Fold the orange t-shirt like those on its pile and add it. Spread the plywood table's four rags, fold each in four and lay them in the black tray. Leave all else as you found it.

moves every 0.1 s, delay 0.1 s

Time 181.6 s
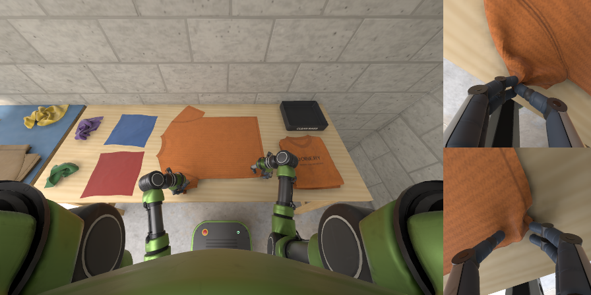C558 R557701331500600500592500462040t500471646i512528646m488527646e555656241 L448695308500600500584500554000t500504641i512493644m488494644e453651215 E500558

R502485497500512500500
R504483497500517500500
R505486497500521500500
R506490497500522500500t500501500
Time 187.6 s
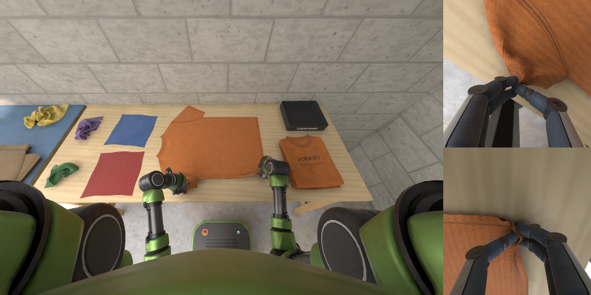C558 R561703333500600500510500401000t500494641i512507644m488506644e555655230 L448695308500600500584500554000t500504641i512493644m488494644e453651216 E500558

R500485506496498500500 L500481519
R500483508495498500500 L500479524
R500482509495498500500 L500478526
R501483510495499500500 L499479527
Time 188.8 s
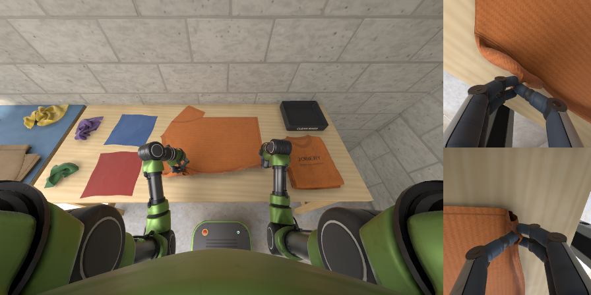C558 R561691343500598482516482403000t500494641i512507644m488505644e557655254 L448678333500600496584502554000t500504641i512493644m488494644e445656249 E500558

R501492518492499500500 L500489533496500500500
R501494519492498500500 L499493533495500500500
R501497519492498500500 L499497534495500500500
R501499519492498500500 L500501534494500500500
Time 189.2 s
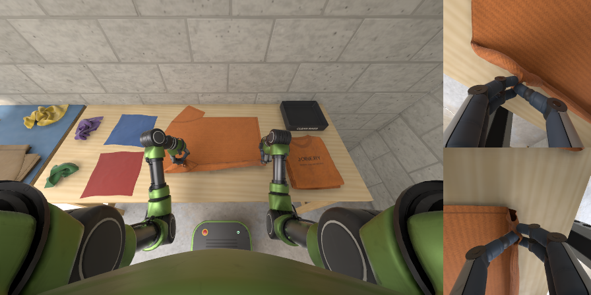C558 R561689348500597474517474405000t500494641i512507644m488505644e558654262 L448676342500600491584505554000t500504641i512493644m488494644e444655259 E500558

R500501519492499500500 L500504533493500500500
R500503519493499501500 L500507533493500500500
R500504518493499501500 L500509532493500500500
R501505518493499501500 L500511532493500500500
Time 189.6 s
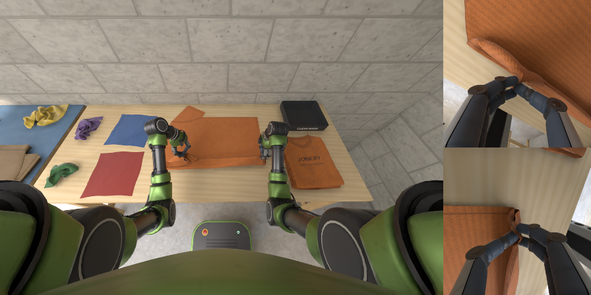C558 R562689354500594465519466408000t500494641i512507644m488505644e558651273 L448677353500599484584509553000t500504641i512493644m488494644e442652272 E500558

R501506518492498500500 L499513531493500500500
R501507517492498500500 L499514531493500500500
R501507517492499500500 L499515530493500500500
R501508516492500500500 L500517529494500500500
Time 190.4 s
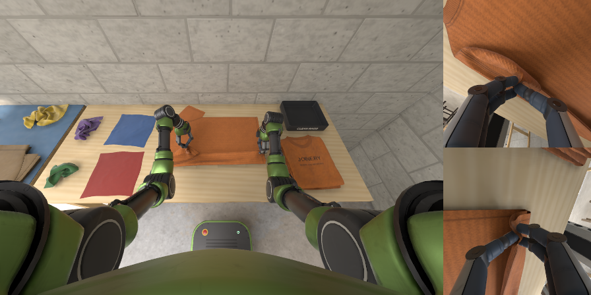C558 R562694364500586450521451415000t500494641i512507644m488505644e559643291 L448687372500595468584517551000t500504641i512493644m488494644e441641295 E500558

R501513512493500500500 L500523523495500500500
R501511510495500500500 L500521519496500500500
R500509507496500500500 L500516514497500500500
L500510508
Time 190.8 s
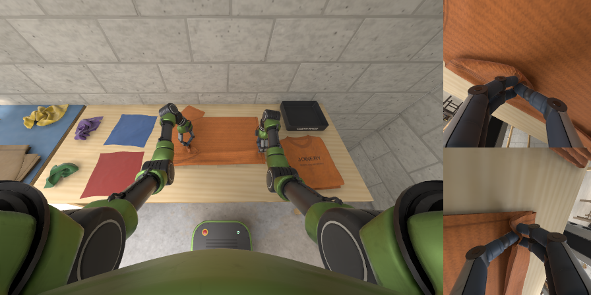C558 R562698368500582443521444420000t500494641i512507644m488505644e560638299 L448694379500592462584520550000t500504641i512493644m488494644e440633305 E500558

R500502501
L500501500500500500500
hold
hold
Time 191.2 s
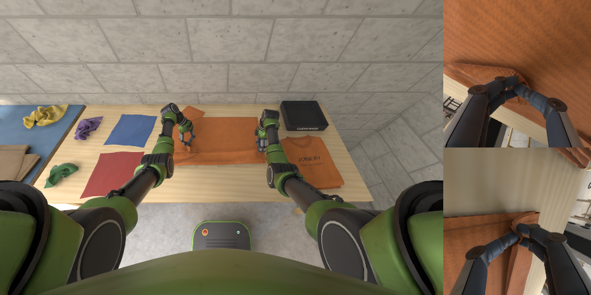C558 R562699369500581441521443421000t500494641i512507644m488505644e560636302 L448697381500592460584521549000t500504641i512493644m488494644e440629309 E500558

hold
R500500500 L500500501501500500500
R500500501 L500500503
R500500503 L500501506503500500500
R500500505 L500501509503500500500
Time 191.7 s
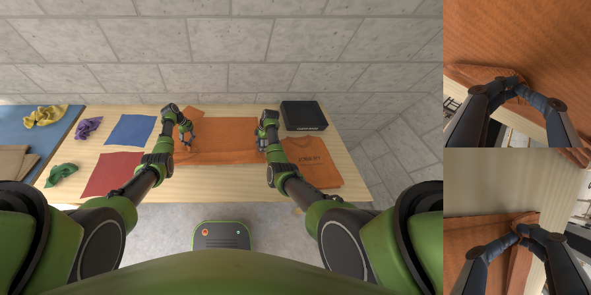C558 R562700370500581441521443421000t500494641i512507644m488505644e560635302 L448697382500592460584521549000t500504641i512493644m488494644e440629310 E500558

R500500506 L500501511504500500500
R500500506 L500501512504500500500
R500500505 L500501510504500500500
R500500504 L500501507503500500500
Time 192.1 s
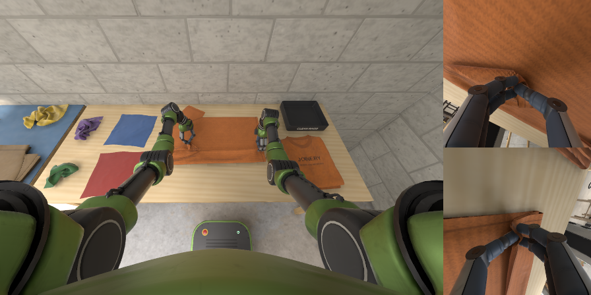C558 R562700372500581441521442421000t500494641i512507644m488505644e560634304 L448698386500593464584519550000t500504641i512493644m488494644e440627312 E500558

L500500504
hold
L500499500501500500500
hold
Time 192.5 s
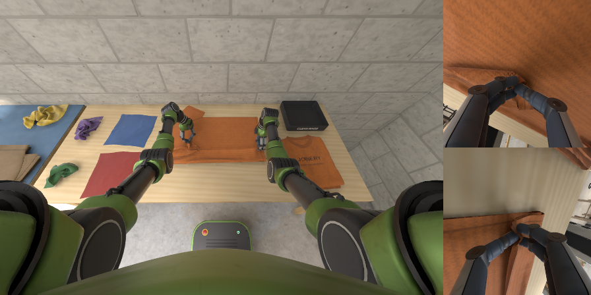C558 R562700373500581441521443421000t500494641i512507644m488505644e560632305 L448698388500594466584518550000t500504641i512493644m488494644e440626313 E500558

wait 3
Rt500513493i500487495m500489495 Li500513494
Rt500509496i500491497m500493497 Lt500491495i500509496m500509496
R500498499t500507497i500493497m500494498 L500499499t500502501i500499500m500499500
Rt500504499i500496498m500498499 L500498500501500500500t500510504i500493502m500493502
R500497500501500500500t500495502i500503501m500505501 Lt500514504i500490502m500490502
R500497500t500490503i500508502m500510502 L500498500t500514504i500490502m500490502
R500497500t500489503i500509502m500510502 L500498500501500500500t500508501i500494501
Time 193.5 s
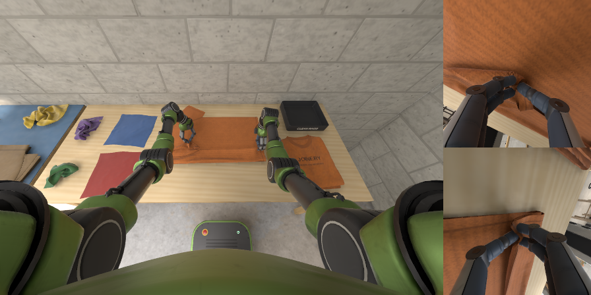C558 R562700373500581442521443421000t500492643i512508645m488508645e560633305 L448698388500594467584517551010t500514645i512487646m488487646e440626312 E500558

R500496500501500500500t500490502i500509501m500510501 Lt500504501i500496501m500495501
R500496500m500506501 L500498501501500500500t500504500i500496500m500496500
R500496501502500500500t500495500i500505500m500505500 L500498501502500500500i500496500m500496500
R500496501503500500500t500496500i500504500m500504500 L500497502503500500500t500503500i500496500m500497500
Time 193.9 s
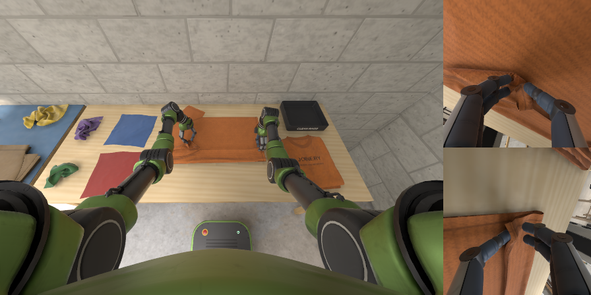C558 R562699373500582442521444420019t500481645i512517646m488518646e560633305 L448698389500595468585517551022t500520646i512481647m488481647e440626312 E500558

R500496501504500500500t500496500i500504500m500504500 L500497502503500500500t500503500i500496500m500496500
R500496501504500500500t500496500i500504500m500504500 L500496502503500500500t500504500i500496500m500496500
R500495502504500500500t500496500i500504500m500504500 L500496502503500500500t500504500i500496500m500495500
R500494503504500500500t500496500i500504500m500504500 L500495503503500500500t500503500i500497500
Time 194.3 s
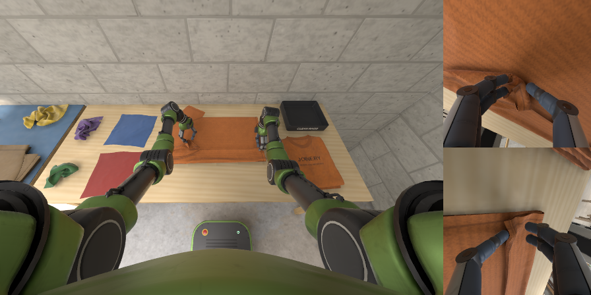C558 R562698374500584445521446418029t500477645i512522646m488522646e560634304 L448697390500595470585516551030t500524646i512477647m488477647e440627312 E500558

R500491505507500500500 L500494505505499500500t500504500i500496500m500496500
R500488507510500500500t500499500 L500491508507499500500i500496500m500497500
R500484511514500500500 L500486510509498501500t500503500m500497500
R500479514518500500500 L500481512511497501500t500502500i500498500
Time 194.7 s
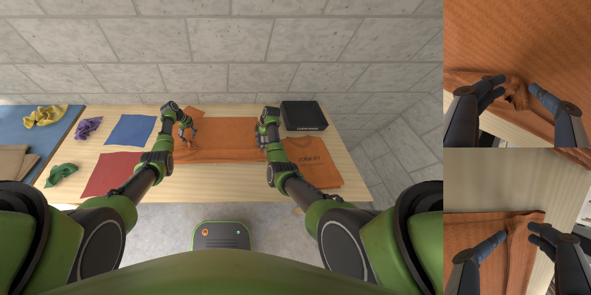C558 R562696376500587451521452415036t500473645i512525647m488526647e560636301 L448696392501597475584513552039t500529646i512473647m488472647e440628310 E500558

R500475518519500501500 L500476513512496501500
R500473519519500501500 L500475513512496501500
R500475518516500500500 L500477512510496501500
R500481514512500500500 L500481509508497500500
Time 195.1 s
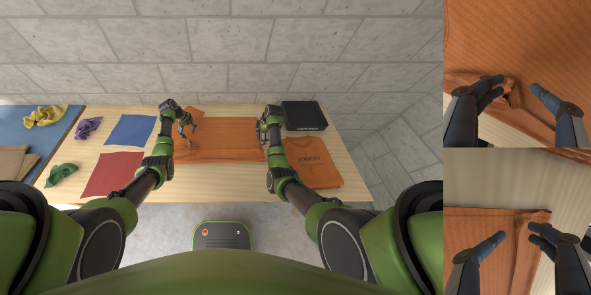C558 R562689382500595469521469407036t500473645i512526647m488526647e560639297 L448690397500599487582507557043t500530646i512471647m488471647e440631307 E500558

R500487509 L500488506
hold
R500497501502500500500
hold
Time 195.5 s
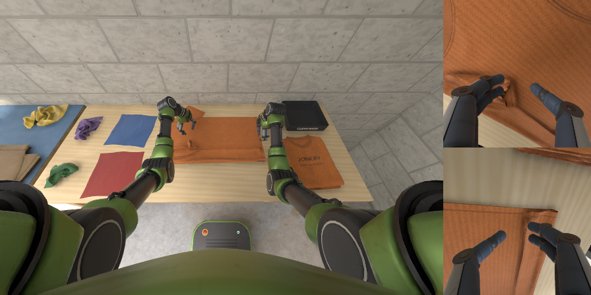C558 R562685386500598478521479404036t500473645i512526647m488526647e560640296 L448685399501600493581504559043t500530646i512471647m488471647e441633306 E500558

hold
hold
L500499491501502500500
L500499483501505500500t500499500i500501500m500501500
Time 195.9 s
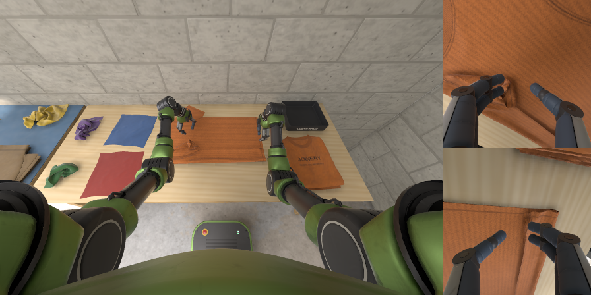C558 R562684386500598479521480404036t500473645i512526647m488526647e560640295 L448685400501600494581503559043t500530646i512471647m488471647e441633306 E500558

L500499472502509500500t500495499i500503499m500503499
L501499463503513500500t500497500i500503500m500503500
L501499457505515500500t500494498i500504499m500504499
L501500454505517500500t500499500i500502500m500502500
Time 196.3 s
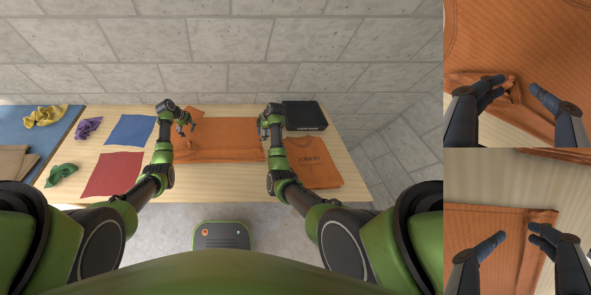C558 R562685386500598479521480404036t500473645i512526647m488526647e560640295 L448685393500600496585502553038t500527645i512473646m488473646e441637300 E500558

L502502453503516500500t500496500i500502500m500502500
L502505454502516500500t500501501i500499501m500499501
R500499499 L502510455501515500500t500497500i500502500m500502500
L502515458500514500500t500501500i500501500m500501500
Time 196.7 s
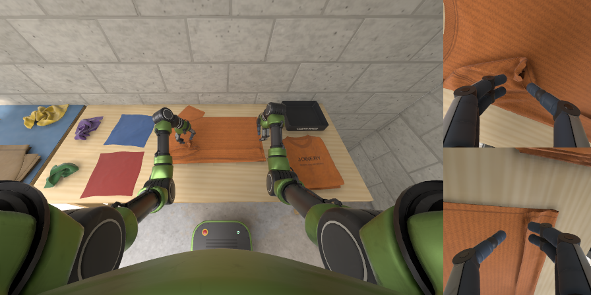C558 R562685386500598479521480404036t500473645i512526647m488526647e560640296 L448686377500600501594500535034t500525645i512474647m488474647e441647285 E500558

L501523465499513500500
L501530473499511500500
L501531482499509499500
L501527490500506500500
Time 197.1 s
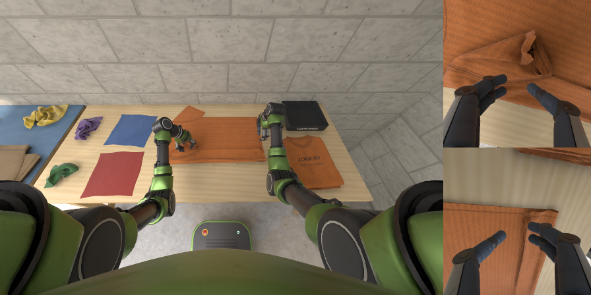C558 R562684386500598479521480404036t500473645i512526647m488526647e560640296 L449692368500600501597500523033t500525645i512475646m488475646e442649278 E500558

L500518495
hold
hold
hold
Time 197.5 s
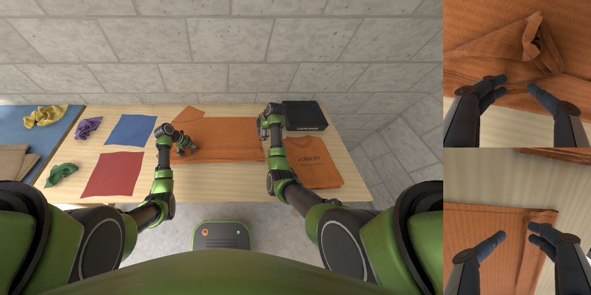C558 R562684386500598479521480404036t500473645i512526647m488526647e560640295 L449699365500600501598500518033t500525645i512475646m488475646e442650276 E500558

hold
L500499504
L500499509
L499499517501500500500
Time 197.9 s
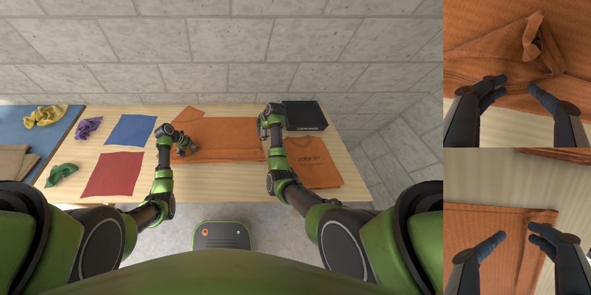C558 R562684386500598479521480404036t500473645i512526647m488526647e560640296 L449699366500600501598500518033t500525645i512475646m488475646e442650276 E500558

L498499523502500500500
L498499528
L498499529502500500500
L498499530503500500500
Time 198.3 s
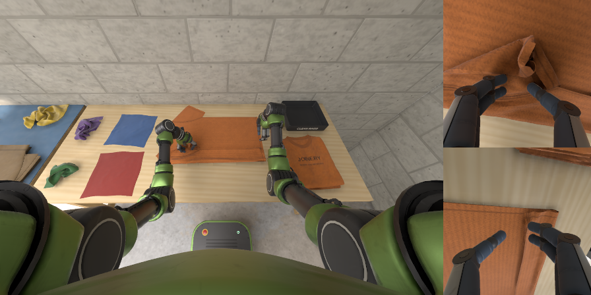C558 R562684386500598479521480404036t500473645i512526647m488526647e560640296 L448699373500600502598500518033t500525645i512475646m488475646e441648282 E500558

L497500530
L497500530503499500500
L497500530503498500500
L497500530504498500500
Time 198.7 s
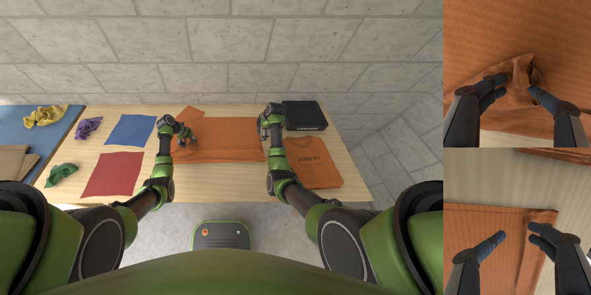C558 R562684386500598479521480404036t500473645i512526647m488526647e560640295 L448699383500600504598499518033t500525645i512475646m488475646e440644290 E500558

L497500529504498500500
L496500529504498500500
L496499529504498499500
L496498530504497499500
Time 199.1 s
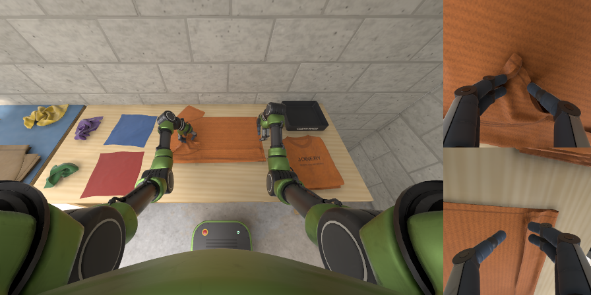C558 R562684386500598479521480404036t500473645i512526647m488526647e560640295 L446700394500600508598498521033t500525645i512475646m488475646e439638299 E500558

L496499530504496499500
L496499529504496500500
L496499529505495500500
L497496529505494500500
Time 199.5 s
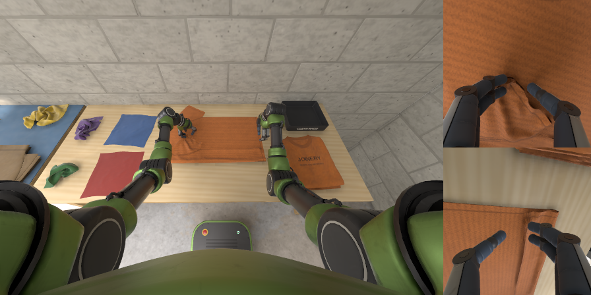C558 R562684386500598479521480404036t500473645i512526647m488526647e560640295 L445700404500599512597497525033t500525645i512475646m488475646e438632307 E500558

L498494527506492499500
L499487524505490498500
L499481519505490498500
L499474514504490498500
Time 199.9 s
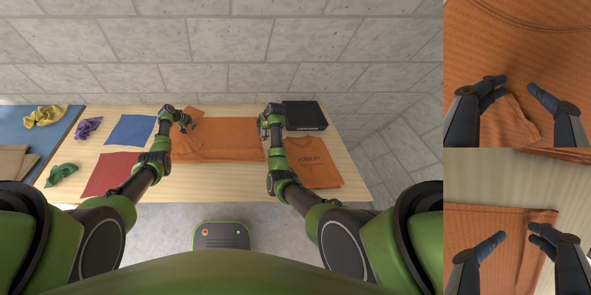C558 R562684386500598479521480404036t500473645i512526647m488526647e560640295 L445698411500599517594494532033t500525645i512475646m488475646e438628311 E500558

L500472510503491498500
L500474506503492499500
L500479504502494499500
L500486501
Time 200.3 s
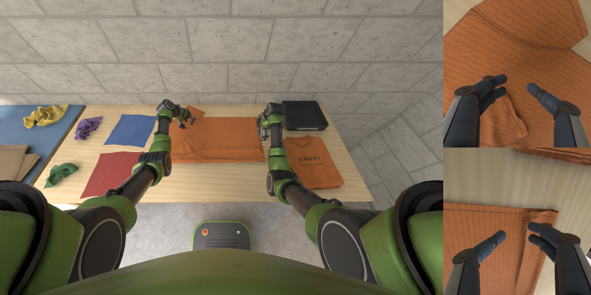C558 R562684386500598479521480404036t500473645i512526647m488526647e560640295 L445690415500598520591491541033t500525645i512475646m488475646e438628311 E500558

hold
hold
hold
hold
hold
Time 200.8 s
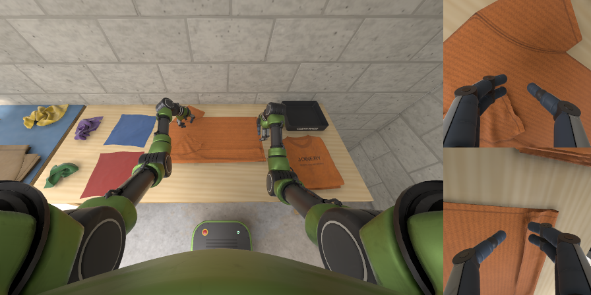C558 R562684386500598479521480404036t500473645i512526647m488526647e560640295 L445687415500598521590491543033t500525645i512475646m488475646e438629310 E500558

B506500500
B515500500
B526500501
B535500501
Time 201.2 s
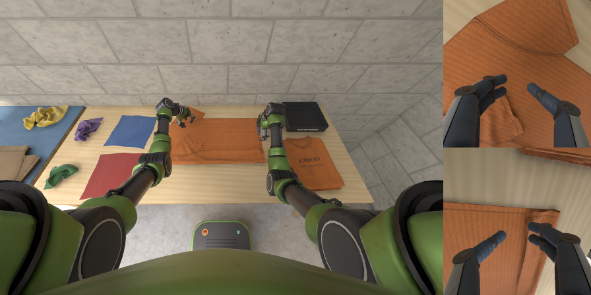C558 R562684387500598480521480404036t500473645i512526647m488526647e560640296 L444687417500598521590490543033t500525645i512475646m488475646e438629311 E500558

B542500501
B546500501
B546501501
L500497497 B544501501
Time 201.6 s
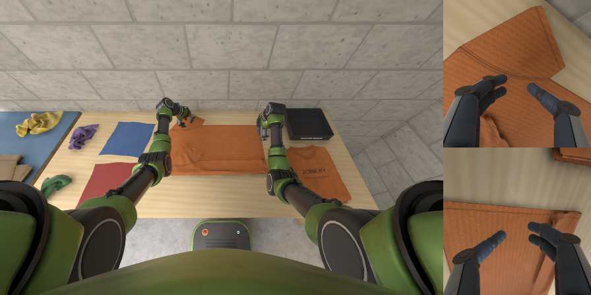C558 R562685386500598479521480404036t500473645i512526647m488526647e560640292 L445688415500598521590491543033t500525645i512475646m488475646e438628307 E500558

B539500501
B533500501
B524500500
B514500500
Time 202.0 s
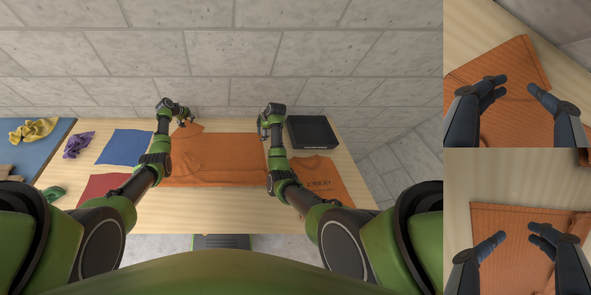C558 R562685385500598479521479404036t500473645i512526647m488526647e560640294 L444688415500598521590491543033t500525645i512475646m488475646e438629308 E500558

hold
hold
hold
hold
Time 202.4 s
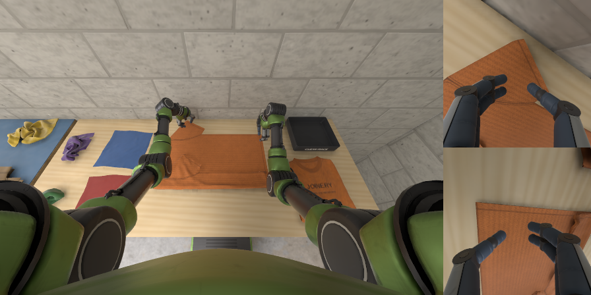C558 R562684386500598479521480404036t500473645i512526647m488526647e560641295 L444687415500598521590491543033t500525645i512475646m488475646e438629309 E500558

hold
hold
hold
hold
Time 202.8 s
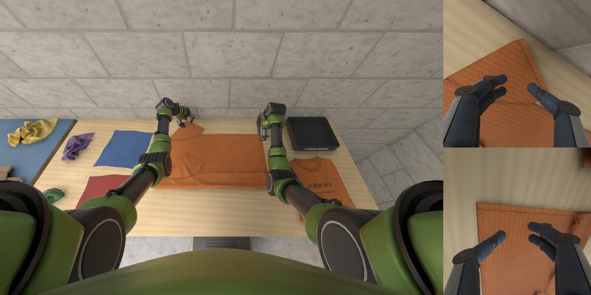C558 R562685386500598479521480404036t500473645i512526647m488526647e560640295 L445688415500598521590491543033t500525645i512475646m488475646e438629310 E500558

hold
hold
hold
hold
